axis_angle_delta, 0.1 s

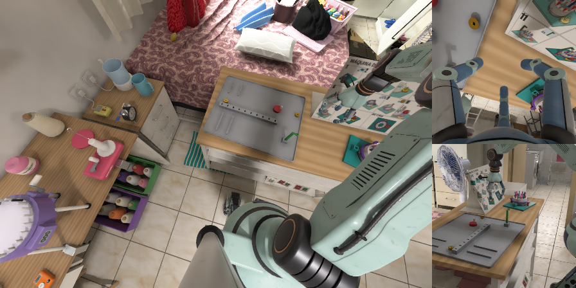R 531 -198 134, 0 0 -100, -10 -99 0, 70, tips 0 -49 147, 36 21 147, -34 19 147. Base. Camera 26 225 704, 35 10 -93, 26 -96 0

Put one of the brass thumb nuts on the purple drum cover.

position: 2.5 5.6 -0.1; rotation: 0.22 0.08 0.97 2.3; gripper: 4.8; thumb: 0.0 1.1 0.0; index: -1.1 -0.6 0.0; middle: 1.1 -0.6 0.0
base: 0.0 0.0 0.0
